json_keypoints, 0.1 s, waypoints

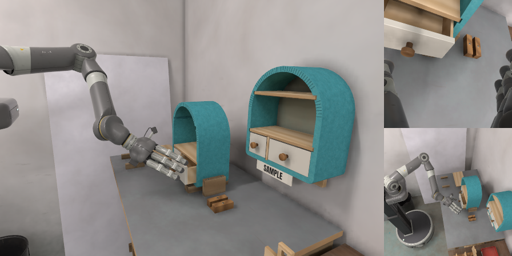R 642 -223 125, 73 -31 -61, -12 -93 34, 152, tips 0 -102 170, 30 100 172, 0 100 173, -30 100 173. Base. Camera 287 -927 466, 53 82 -22, 84 -54 1
{"arm": {"points": [554.4, -185.7, 198.6, 651.7, -142.9, 96.1, 631.5, -303.8, 154.5], "thumb": [0.0, -101.9, 170.0], "index": [30.3, 100.2, 172.2], "middle": [0.0, 100.2, 172.8], "ring": [-30.3, 100.2, 172.5]}, "base": [0.0, 0.0, 0.000]}

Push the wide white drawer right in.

{"arm": {"points": [557.5, -199.3, 201.9, 653.2, -161.6, 95.9, 633.1, -319.6, 161.6], "thumb": [0.0, -102.7, 170.1], "index": [30.3, 99.5, 172.7], "middle": [0.0, 99.6, 172.7], "ring": [-30.3, 100.3, 172.4]}}
